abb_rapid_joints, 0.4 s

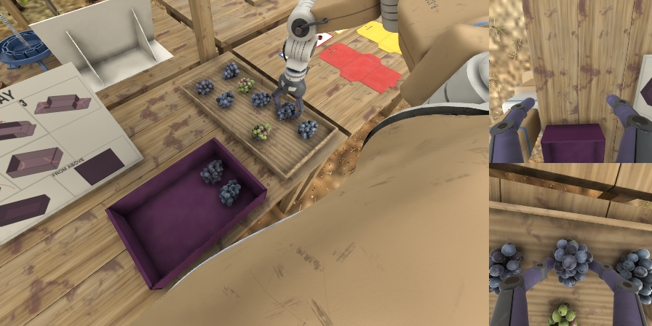R joints 93 57 -123 76 -59 8 -78, 384 -502 32, 0 0 -100, -99 -15 0, 49, tips 0 -32 146, 0 34 147. L joints 125 51 -122 131 -73 13 -13, 301 321 191, 0 0 -100, 100 2 0, 111, tips 0 64 146, 0 -63 147. Torso joints 552. Base. Head -40 59. Camera 69 -44 585, 38 -33 -86, -65 -76 0
T_ROB_R: MoveAbsJ [92.5,57.1,-123.4,75.9,-58.8,8.1,-77.8], vmax, fine, tool0;
T_ROB_R: g_MoveTo 49.5;
T_ROB_R: Set_thumb [0.0,-32.1,146.5];
T_ROB_R: Set_index [0.0,34.0,147.1];
T_ROB_L: MoveAbsJ [125.1,51.1,-122.2,131.3,-73.1,12.8,-12.8], vmax, fine, tool0;
T_ROB_L: g_MoveTo 110.6;
T_ROB_L: Set_thumb [0.0,63.9,146.3];
T_ROB_L: Set_index [0.0,-63.2,146.8];
Set_torso [551.5];
Set_base [0.0,0.0,0.0];
Set_head [-40.3,59.5];

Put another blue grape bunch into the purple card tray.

T_ROB_R: g_MoveTo 31.9;
T_ROB_R: Set_thumb [0.0,-23.8,145.1];
T_ROB_R: Set_index [0.0,22.0,144.1];
T_ROB_L: g_MoveTo 111.0;
T_ROB_L: Set_thumb [0.0,63.7,146.8];
T_ROB_L: Set_index [0.0,-63.3,146.8];
Set_base [0.1,-0.1,0.0];
